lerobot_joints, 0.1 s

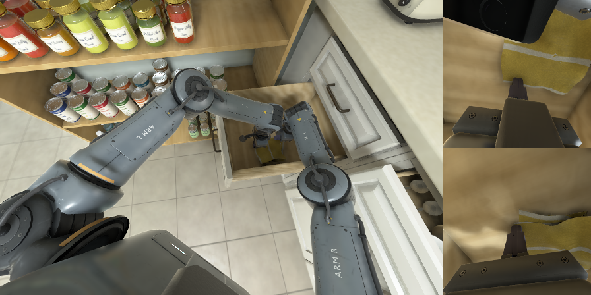R joints 79 -12 -136 21 -53 36 19, 650 -53 467, 5 8 -100, -85 -52 -8, 0. L joints 89 0 -126 64 -55 14 106, 551 29 467, 1 -3 -100, -80 -60 1, 0. Torso joints 316. Base. Head 31 69. Camera 208 29 1183, 31 19 -93, 52 -85 0
{"right_j1.pos": 79.4, "right_j2.pos": -12.0, "right_j3.pos": -135.7, "right_j4.pos": 21.2, "right_j5.pos": -53.5, "right_j6.pos": 35.7, "right_j7.pos": 19.5, "right_grip.pos": 0, "left_j1.pos": 89.1, "left_j2.pos": 0.3, "left_j3.pos": -126.1, "left_j4.pos": 64.0, "left_j5.pos": -54.8, "left_j6.pos": 14.3, "left_j7.pos": 105.5, "left_grip.pos": 0, "t1.pos": 316.2, "forward.pos": 0.0, "left.pos": 0.0, "turn_left.pos": 0.0, "pan.pos": 31.4, "tilt.pos": 68.8}

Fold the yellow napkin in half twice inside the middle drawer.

{"right_j1.pos": 79.2, "right_j2.pos": -11.8, "right_j3.pos": -135.2, "right_j4.pos": 21.5, "right_j5.pos": -53.6, "right_j6.pos": 35.2, "right_j7.pos": 19.3, "right_grip.pos": 0, "left_j1.pos": 90.4, "left_j2.pos": -0.1, "left_j3.pos": -126.4, "left_j4.pos": 64.5, "left_j5.pos": -54.8, "left_j6.pos": 15.3, "left_j7.pos": 102.8, "left_grip.pos": 4, "t1.pos": 316.1, "forward.pos": 0.0, "left.pos": 0.0, "turn_left.pos": 0.0, "pan.pos": 31.4, "tilt.pos": 68.8}
